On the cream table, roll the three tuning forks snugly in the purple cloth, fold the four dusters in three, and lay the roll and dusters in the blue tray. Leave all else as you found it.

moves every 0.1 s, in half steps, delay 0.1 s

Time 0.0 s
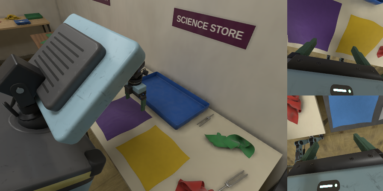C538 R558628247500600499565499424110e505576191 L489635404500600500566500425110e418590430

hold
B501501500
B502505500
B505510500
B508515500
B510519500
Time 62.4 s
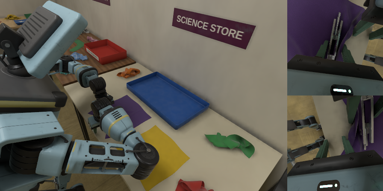C538 R442679397480596517581506559043e499634327 L449678419523593470419501441043e377622483

R519498516
R519498516501500497500
R516500513
R512498510
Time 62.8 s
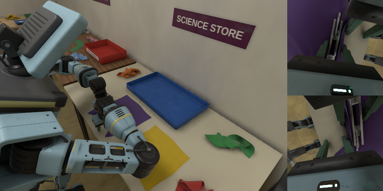C538 R446678400481597518581505559043e499633327 L449678419523593470419501441043e377622483

R509488507501500497500
R506478504503500497500
R503472503504500494500e507478506
R503472503504500494500
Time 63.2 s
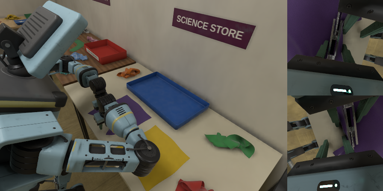C538 R448675401483597520581502559043e500631328 L449678419523593470419501441043e377622483

R507480506
R510490509502500499500
R513496512
R516496513
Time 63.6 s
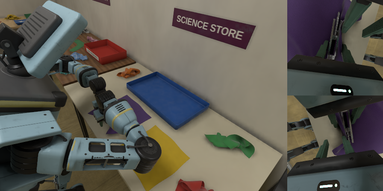C538 R450672403485597521581500559043e501629329 L449678419523593470419501441043e377622483

R514498514
R513498512
hold
hold
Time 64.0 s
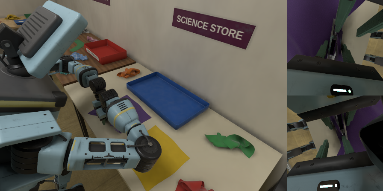C538 R452671405485597521581500559043e501628329 L449678419523593470419501441043e377622483

hold
hold
hold
hold
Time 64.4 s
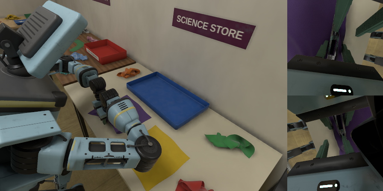C538 R452671405485597521581500559043e501628329 L449678419523593470419501441043e377622483

hold
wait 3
R504492499 L498480501
R509484495500500500497 L496460501e497472510
R512480491 L493454505
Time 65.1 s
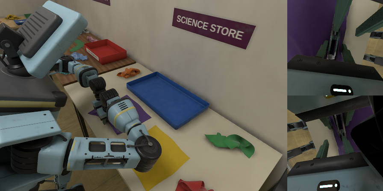C538 R453670405485597521581500559040e501627329 L449675419523593470419501441043e377619484

R515484488499500498500 L490462506501500502497
R520490486497500497500 L480474510503500503500
R526496484494500496496 L470488518507500506497
R531500481491500493500 L456496525512500510500
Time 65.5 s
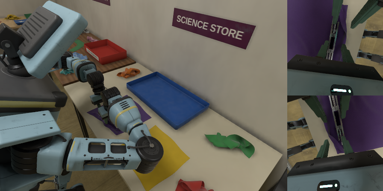C538 R457667402486597520581499559035e503625326 L446668421522594472419501441037e374615486

R537500479488500490500 L445498534518500514497
R537500479486500491500 L436498540522500517500
R535502480486500491496 L433500538522500519500
R530502482491500493500 L442500533519500516500e484474508
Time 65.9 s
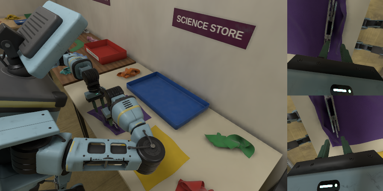C538 R464667398492599511581500559031e503622325 L433668428511598485420500441034e370610488

R523502487494500496500 L448502526516500513500e484476508
R516506492 L455508522514500509500
R511510496 L457518516512500508497
R507510497 L466520513508500505500
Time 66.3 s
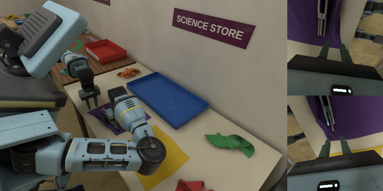C538 R469668396495600507581500559032e504622322 L422669433503600496420500440033e366608490

R506510498 L476518509506500504500
L487510505503500503500
hold
R500500500
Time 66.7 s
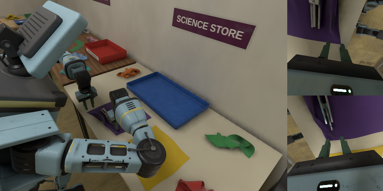C538 R470670395495600507581500559032e504622322 L418672435500600500420500441031e365609490

L500502500
R500502500
R497508499 L501508502
R497516497 L501516502
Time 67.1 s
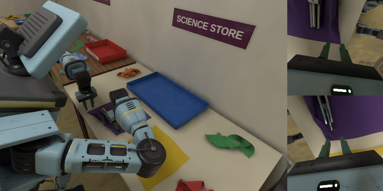C538 R469670395495600507581500559032e504623322 L418673435500600500420500441031e365609490

R493524494 L501522504
R493528494 L501522504
R495524493 L501520504
R496518495 L501516502
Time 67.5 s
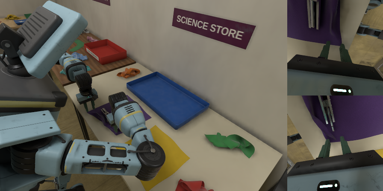C538 R468676394495600507581500559032e503625320 L418678436500600500420500440031e364612490

R497510497 L501510502
hold
R500500500
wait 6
L500502500
L500504500
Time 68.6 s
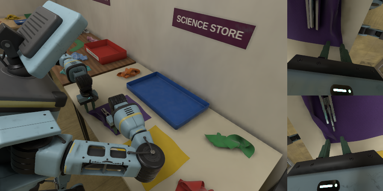C538 R468677393495600507581500559032e503626320 L418679436500600500420500440031e364612490

L500506500
L500506500
L500506500
L500506500
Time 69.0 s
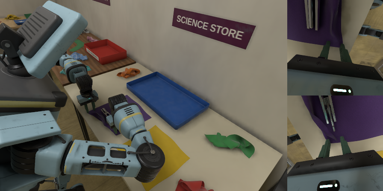C538 R468677393495600507581500559032e503626320 L418680436500600500420500440031e364613490

hold
L500506500500500500496
hold
hold
L500506500
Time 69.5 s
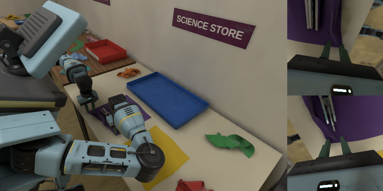C538 R468677393495600507581500559032e503626320 L418680436500600500420501440027e364613490

L500506500498500501496
hold
L501504502500500500495
L503506501
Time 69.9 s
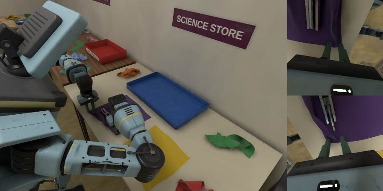C538 R468677393495600507581500559032e503626320 L419680436500600500420500441018e364613490

L503506501501500502495
hold
L501504502498500501496
hold
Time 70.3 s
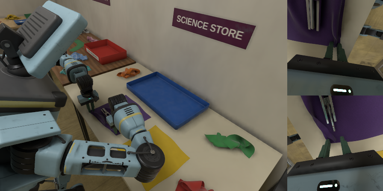C538 R468677393495600507581500559032e503626320 L419680436500600500420500441009e365613489

L501506502500500500497
L501506502
L501506502500500500497
hold
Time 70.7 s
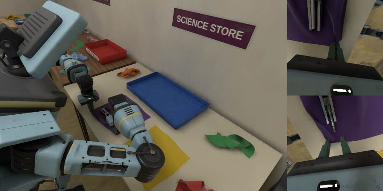C538 R468677393495600507581500559032e503626320 L419680437500600500419500441002e365613490

L501506502
L501506502500500500504
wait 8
R501500502500500500494
hold
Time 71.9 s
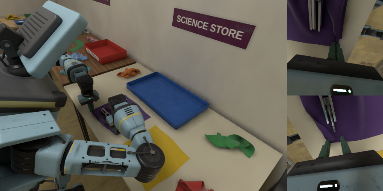C538 R468677393495600507581500559025e503626320 L420680437501600500419500441002e364613490

R500500500500500500494
hold
R500500500500500500494
hold
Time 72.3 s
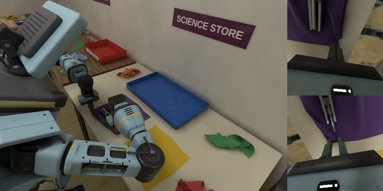C538 R468677393495600507581500559013e503626320 L420680437501600500419500441002e364613490

R501500502500500500495
hold
R500502500500500500497
hold
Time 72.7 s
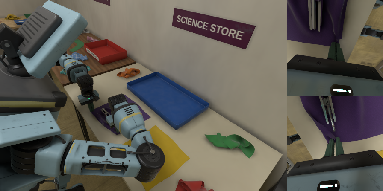C538 R468677394495600507581500559001e503626320 L420680437501600500419500441002e364613490

R500500500500500500497
Re503492501
hold
R502502499500500500504
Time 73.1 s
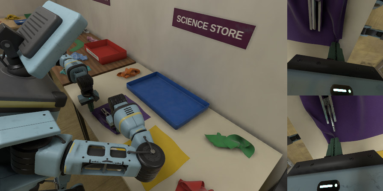C538 R468677394495600507581499559001e503625320 L420680437501600500419500441002e364613490

hold
R500500500
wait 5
R501502502
hold
R501500502
R503500501
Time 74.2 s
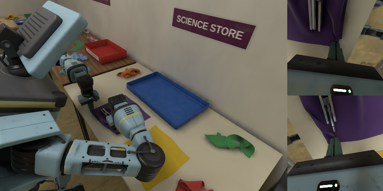C538 R468677394495600507581499559001e503625320 L420680437501600500419500441002e364613490

hold
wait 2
R500500500 L501504502
R497494497 L501496502
R495486493 L503486501
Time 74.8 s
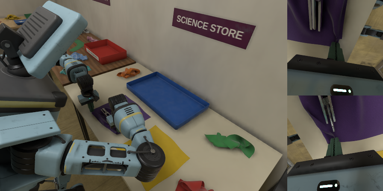C538 R468677394495600507581499559001e503625320 L420679437500600500419500441002e364613490

R495480493 L504478500
R495480493 L508474499501500502500
R498482494496500501500 L511476500499500503500
R500484496493500505500 L511480502496500506500
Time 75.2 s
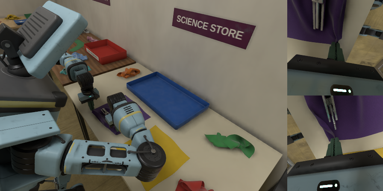C538 R467673392495600507581500559001e504623320 L421675437500600500419500441002e366610489

R501486497486498509500 L515484505492500512500
R503490497477498513500 L519484505488500520500
R506492498474498516500 L519486505485500523500
R506494498477500518500 L518492508484500521500
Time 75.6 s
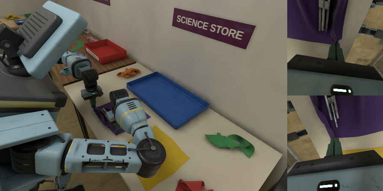C538 R468670391488599495580513559001e503622324 L424671438489599493420487441002e370609488

R506498500481500518500 L517498511484500521500
R508502505483500517500 L517500511486500520500
R512504508484500519500 L518502513486500518500
R514504509486500518500 L516502513486500518500
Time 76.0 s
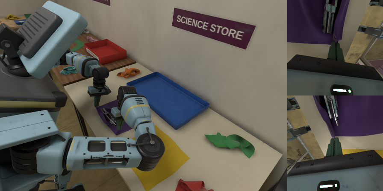C538 R469670392474595481576532556001e503623329 L428670440474595482424468444002e375611486

R517504511487500518500 L516502513487500518500e527506486
R516504513489500517500 L515502511489500517500e528502485
R514504509490500512500e497494520 L512504510492500514500
R512504508493500509500e500486517 L509504507493500509500
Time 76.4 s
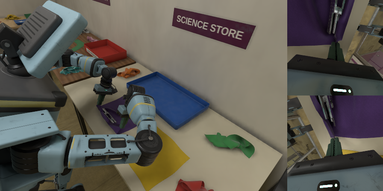C538 R473670394462588473571547552001e501623334 L431671443462588473429453448002e381613483

Re500492511
hold
hold
L501500502501498502500
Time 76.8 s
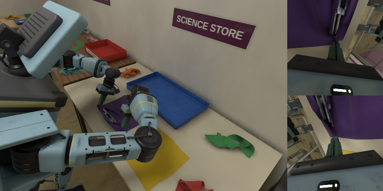C538 R474671395459587470570550551001e501622335 L432671443460587470430450449002e381613482

hold
hold
hold
R499496496501500497500 L497498499503502497500
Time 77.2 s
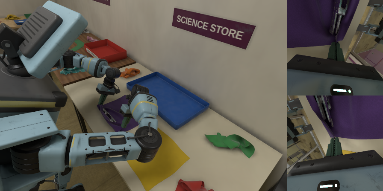C538 R474671395460587471570550551001e501622335 L432671443459586470431450448002e382613482

R497494493504500494500 L494494500503502492500
R498492490507500491500 L492492501506500489500
R498490488508500488500 L491492499508500488500
R497488486508500488500 L490492497508500488500
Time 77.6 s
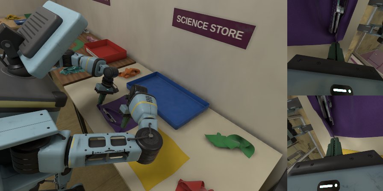C538 R473669393464590474572544553001e503621331 L431670443464590474428456447002e378611484

R495490487507500491500 L491492499506500489500
R496492489505500492500 L492494501505500492500
R499494492503500492500 L494496500504500494500
R499496496503500497500 L497496499503500497500
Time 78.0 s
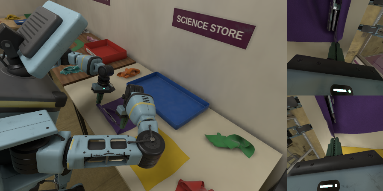C538 R472667391472594479576535555001e504619327 L429669443472594479424465445002e375610486

L500498500
hold
hold
hold
R505502502498500501500 L503502503498500501500
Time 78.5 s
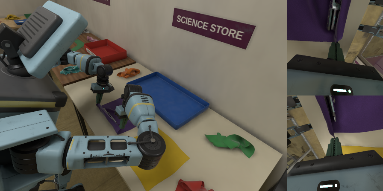C538 R472667391472594479576535555001e504619327 L429668443472594480424465445002e375610486

R511504506497500503500 L507502506497500503500
R514506508496500506500 L512504508496500506500
R514506509496500506500 L514506509496500506500
R512506510496500506500 L512506508496500506500
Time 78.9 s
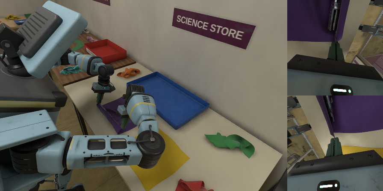C538 R475668392469592477575538554001e503620329 L431669444469592477425462445002e377611485

R512508508496500506500 L509506507496500506500
R510510505495500504500 L508508505498500505500
R508512505497500503500 L508512505497500503500
R507516506497500503500 L507512506497500503500
